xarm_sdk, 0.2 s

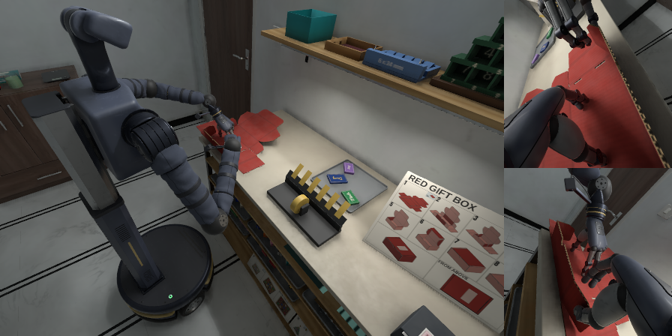R 457 -78 65, 24 28 -93, 59 72 36, 38, tips 16 19 124, 24 72 126, 6 72 126, -10 40 66, -22 39 60. L 552 60 16, 15 1 -99, -6 100 0, 86, tips 14 2 125, 23 -102 125, 6 -97 125, -10 -41 61, -21 -40 55. Base. Camera -147 -823 807, 53 52 -67, 71 -70 2
right.set_servo_cartesian([456.5, -77.9, 64.6, 158.7, 0.4, 140.9])
right.set_gripper_position(333)
right.move_thumb(15.6, 19.3, 124.4)
right.move_index(23.9, 71.8, 125.5)
right.move_middle(6.3, 72.0, 125.7)
right.move_ring(-9.9, 40.2, 65.9)
right.move_little(-21.7, 38.7, 59.7)
left.set_servo_cartesian([551.5, 59.6, 16.4, 179.9, 8.7, -176.8])
left.set_gripper_position(764)
left.move_thumb(14.0, 2.0, 125.2)
left.move_index(23.0, -101.7, 125.3)
left.move_middle(5.7, -96.8, 125.1)
left.move_ring(-9.9, -40.8, 60.8)
left.move_little(-20.9, -40.3, 55.3)
base.move(0.0, 0.0, 0.0)

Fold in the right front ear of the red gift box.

right.set_servo_cartesian([473.5, -51.7, 74.0, 162.0, 0.0, 152.9])
right.set_gripper_position(316)
right.move_thumb(15.2, 21.3, 124.0)
right.move_index(23.6, 72.0, 125.3)
right.move_middle(6.3, 72.2, 125.7)
right.move_ring(-10.1, 40.3, 65.8)
right.move_little(-21.3, 39.2, 59.6)
left.set_servo_cartesian([550.8, 62.5, 1.8, 177.8, 8.1, -177.1])
left.set_gripper_position(758)
left.move_thumb(14.8, 1.1, 125.6)
left.move_index(23.8, -99.4, 126.2)
left.move_middle(6.5, -97.9, 125.0)
left.move_ring(-9.9, -41.8, 59.9)
left.move_little(-20.4, -40.4, 55.1)
